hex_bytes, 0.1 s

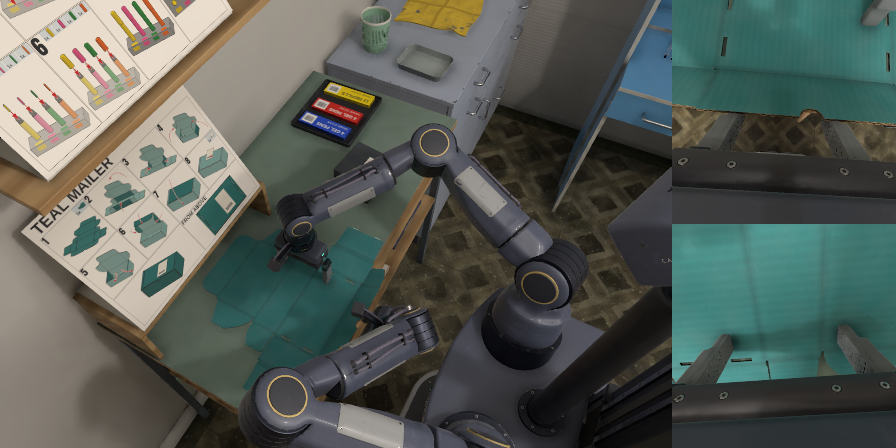R -117 1063 591, 0 100 0, -87 0 49, 110. L 1 1057 414, -50 82 28, 49 0 87, 80. Base. Camera 1928, -3 83 56, 100 4 0

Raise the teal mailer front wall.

80080080080080080000088C7FA7F080080080045D800800800
